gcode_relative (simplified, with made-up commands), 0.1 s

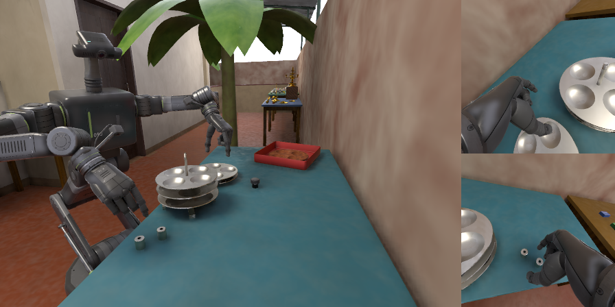R 622 -208 97, 2 36 -93, 100 -6 0, 37, tips 15 11 124, 15 82 126, 6 43 75, -10 40 66, -22 39 60. L 591 153 151, 0 -21 -98, -100 0 0, 56, tips 15 2 124, 15 -96 125, 6 -44 74, -10 -40 66, -22 -39 59. Base. Camera 1155 -502 407, -58 76 -30, 80 60 -3

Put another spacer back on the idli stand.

T1 G91 G1 X4.3 Y-7.9 Z-4.0 A0.8 B-0.1 C0.4 S28.6
T1 M100 (thumb) 0.0 5.2 0.0
T1 M100 (index) 0.0 -1.3 0.0
T2 G91 G1 X0.0 Y0.0 Z0.0 A0.0 B0.0 C0.0 S55.7
